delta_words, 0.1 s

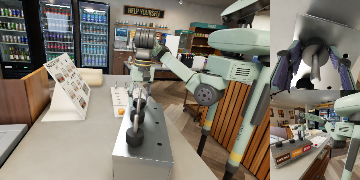R 37 249 563, 0 100 0, 99 1 16, 56. Base. Camera 397, 3 34 94, 100 -8 0

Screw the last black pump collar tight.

R down 1 ccw 24 B500500500
